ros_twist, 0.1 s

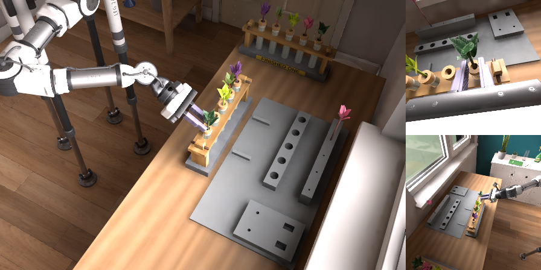R 779 89 945, 78 37 -50, 43 -90 0, 20. Base. Camera 1359 -372 1880, -47 37 -80, 60 80 1

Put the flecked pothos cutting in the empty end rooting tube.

twist: {linear: {x: 0.000, y: 0.000, z: 0.000}, angular: {x: 0.00, y: 0.00, z: 0.00}}
gripper: {position: 0.020}
cmd_vel: {linear: {x: 0.000, y: 0.000}, angular: {z: 0.00}}
